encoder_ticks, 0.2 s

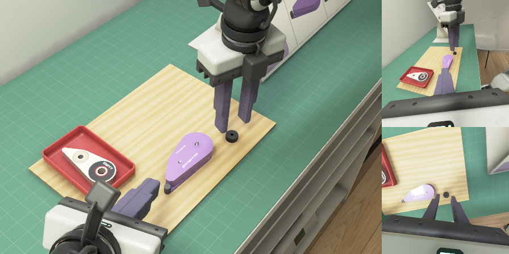R joints 111 56 -108 115 -79 85 -80, 411 -249 58, 0 0 -100, -70 -72 0, 36. L joints 79 36 -84 89 -48 49 -62, 490 -44 97, -7 -87 -49, -100 7 0, 0. Torso joints 303. Base. Camera 346 326 652, 16 -66 -73, -97 -26 3
3316,2684,815,3352,1145,3012,1143,36,2947,2455,1093,3057,1498,2605,1342,0,303,0,0,2048

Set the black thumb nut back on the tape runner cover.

3312,2690,812,3358,1140,3008,1137,36,2947,2455,1093,3057,1498,2605,1342,0,303,0,0,2048
